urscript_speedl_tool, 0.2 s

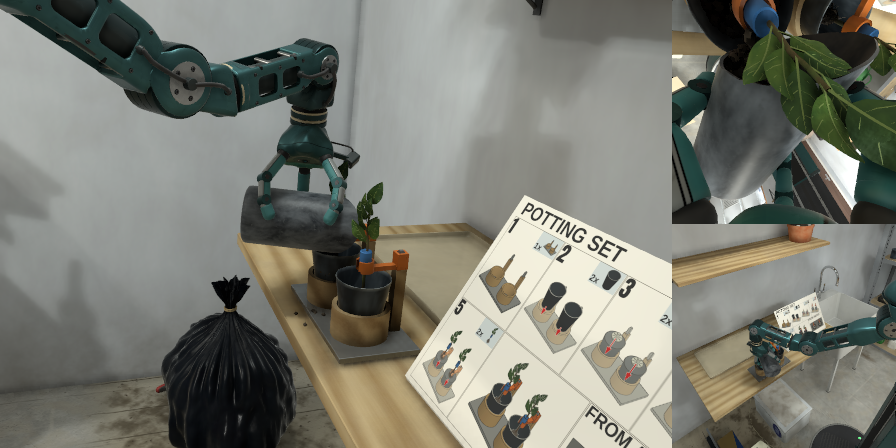R -35 317 952, -2 84 -54, 1 -54 -84, 102, tips 0 -74 150, 47 27 153, -44 25 153. Base. Camera 1367, 2 32 95, 100 -7 0

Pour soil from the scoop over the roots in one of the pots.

speedl(in_tool([0.007, 0.006, 0.004, 0.00, 0.08, -0.13]), a=5)
rq_move(104)
set_thumb([0.000, 0.000, 0.000])
set_index([0.000, 0.000, 0.000])
set_middle([0.000, 0.000, 0.000])
set_base([0.000, 0.000, 0.00])
